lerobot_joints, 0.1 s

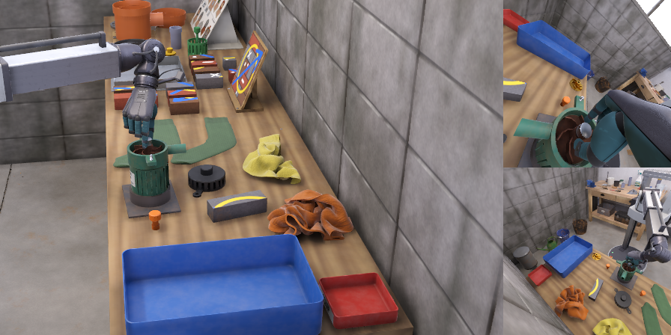R joints -35 89 260 -29 -113 127, 658 311 184, 0 0 -100, -13 -99 0, 16, tips 15 23 122, 16 71 123, 6 37 87, -8 31 78, -18 33 70. Torso joints 699. Base. Camera 981 -1387 990, -2 89 -46, 100 3 1
{"j1.pos": -34.7, "j2.pos": 88.9, "j3.pos": 260.0, "j4.pos": -28.6, "j5.pos": -112.8, "j6.pos": 126.8, "grip.pos": 17, "thumb_x.pos": 15.3, "thumb_y.pos": 23.1, "thumb_z.pos": 121.6, "index_x.pos": 15.5, "index_y.pos": 71.4, "index_z.pos": 123.2, "middle_x.pos": 6.5, "middle_y.pos": 36.6, "middle_z.pos": 86.9, "ring_x.pos": -8.3, "ring_y.pos": 31.3, "ring_z.pos": 78.4, "little_x.pos": -18.4, "little_y.pos": 32.6, "little_z.pos": 70.4, "t1.pos": 699.5, "forward.pos": 0.0, "left.pos": 0.0, "turn_left.pos": 0.0}

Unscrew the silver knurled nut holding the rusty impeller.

{"j1.pos": -34.6, "j2.pos": 88.9, "j3.pos": 262.6, "j4.pos": -28.3, "j5.pos": -113.7, "j6.pos": 127.1, "grip.pos": 17, "thumb_x.pos": 15.4, "thumb_y.pos": 22.6, "thumb_z.pos": 121.6, "index_x.pos": 15.5, "index_y.pos": 71.3, "index_z.pos": 123.1, "middle_x.pos": 6.5, "middle_y.pos": 35.8, "middle_z.pos": 86.4, "ring_x.pos": -8.3, "ring_y.pos": 31.2, "ring_z.pos": 77.3, "little_x.pos": -18.3, "little_y.pos": 32.7, "little_z.pos": 70.7, "t1.pos": 699.5, "forward.pos": 0.0, "left.pos": 0.0, "turn_left.pos": 0.0}
